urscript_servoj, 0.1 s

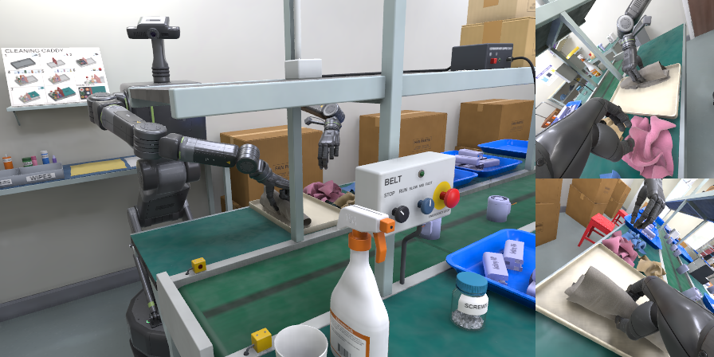R joints 79 -10 -95 47 109 -44 -42, 491 223 34, -3 8 -100, 4 100 8, 14, tips 16 33 123, 24 61 125, 6 61 125, -10 43 56, -22 42 51. L joints 118 92 -126 89 -47 55 109, 413 478 120, 9 -11 -99, -64 76 -14, 18, tips 15 -30 124, 24 -63 125, 7 -64 125, -10 -40 66, -21 -39 59. Torso joints 246. Base. Camera 1483 -398 461, -83 48 -27, 51 86 -5
servoj([1.3818, -0.1816, -1.6601, 0.8281, 1.8975, -0.7745, -0.7352]) # right
rq_move(219) # right
set_thumb([0.016, 0.033, 0.123]) # right
set_index([0.024, 0.061, 0.125]) # right
set_middle([0.006, 0.061, 0.125]) # right
set_ring([-0.010, 0.043, 0.056]) # right
set_little([-0.022, 0.042, 0.051]) # right
servoj([2.0677, 1.6004, -2.1989, 1.5507, -0.8282, 0.9603, 1.9075]) # left
rq_move(207) # left
set_thumb([0.015, -0.030, 0.124]) # left
set_index([0.024, -0.063, 0.125]) # left
set_middle([0.007, -0.064, 0.125]) # left
set_ring([-0.010, -0.040, 0.066]) # left
set_little([-0.021, -0.039, 0.059]) # left
set_torso([0.246])
set_base([0.000, 0.000, 0.0000])

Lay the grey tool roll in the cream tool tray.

servoj([1.3957, -0.2277, -1.6685, 0.7738, 1.8338, -0.8533, -0.6891]) # right
rq_move(255) # right
set_thumb([0.017, 0.043, 0.120]) # right
set_index([0.023, 0.055, 0.123]) # right
set_middle([0.005, 0.055, 0.122]) # right
set_index([0.023, -0.063, 0.125]) # left
set_middle([0.006, -0.065, 0.125]) # left
set_ring([-0.010, -0.041, 0.066]) # left
set_little([-0.021, -0.040, 0.059]) # left
set_base([0.000, 0.000, 0.0001])
